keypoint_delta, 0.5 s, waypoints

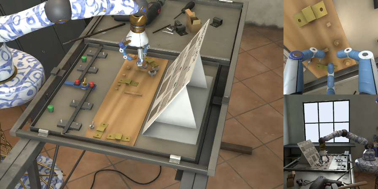R -10 1081 1645, -3 100 0, -30 -1 95, 34, tips 0 -25 133, 22 13 132, -22 13 132. Base. Camera 2024, 1 61 80, 100 -1 0

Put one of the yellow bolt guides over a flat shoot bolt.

R552515546519500507490500493i500500500m500500500 B500500500
